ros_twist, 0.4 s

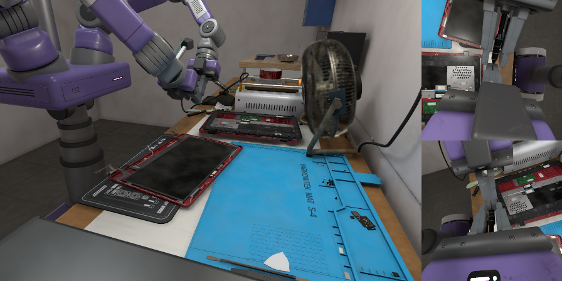R 497 -39 118, 7 82 -57, 100 -9 0, 22. L 499 -11 100, -6 -57 -82, -100 10 0, 1. Camera 754 -728 298, -25 88 -41, 96 28 2

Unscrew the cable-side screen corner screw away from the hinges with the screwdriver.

right_twist: {linear: {x: 0.001, y: 0.002, z: -0.001}, angular: {x: 0.00, y: 0.00, z: 0.00}}
right_gripper: {position: 0.000}
left_twist: {linear: {x: 0.000, y: 0.001, z: 0.000}, angular: {x: 0.00, y: 0.00, z: 0.00}}
left_gripper: {position: 0.000}
